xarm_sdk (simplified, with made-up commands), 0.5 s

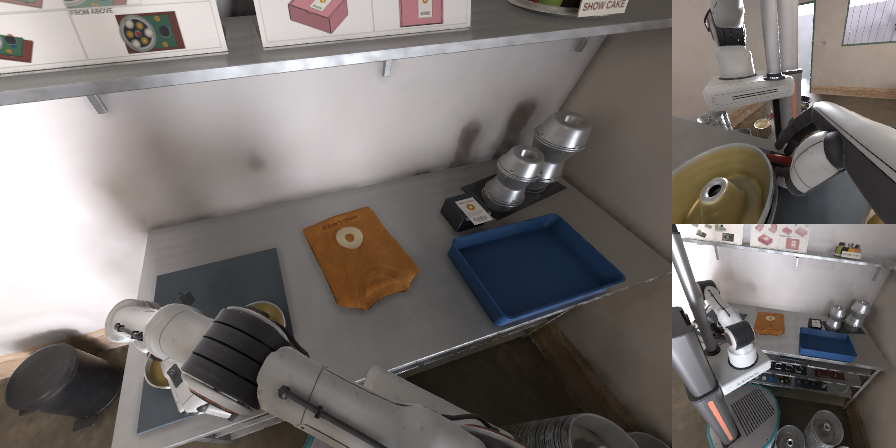R 39 440 896, 38 -53 -75, -66 -73 18, 32, tips 22 39 176, 34 92 178, 9 93 178, -14 56 89, -31 57 81. Base. Head 26 50. Camera 8 194 1645, 58 28 -77, 44 -90 0
arm.set_servo_cartesian([39.0, 439.7, 895.5, 166.8, -39.3, -34.0])
arm.set_gripper_position(199)
arm.move_thumb(21.6, 39.1, 176.4)
arm.move_index(33.9, 91.8, 177.9)
arm.move_middle(8.9, 92.9, 177.8)
arm.move_ring(-13.8, 55.7, 89.0)
arm.move_little(-31.3, 57.2, 80.9)
base.move(0.0, 0.0, 0.0)
head.move(26.1, 50.0)

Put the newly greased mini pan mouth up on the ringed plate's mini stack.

arm.set_servo_cartesian([39.2, 439.3, 913.6, 166.8, -39.3, -34.0])
arm.set_gripper_position(190)
arm.move_thumb(21.3, 40.8, 176.6)
arm.move_index(33.7, 92.1, 178.2)
arm.move_middle(8.9, 92.6, 177.8)
arm.move_ring(-13.8, 56.3, 93.0)
arm.move_little(-30.6, 56.0, 83.3)
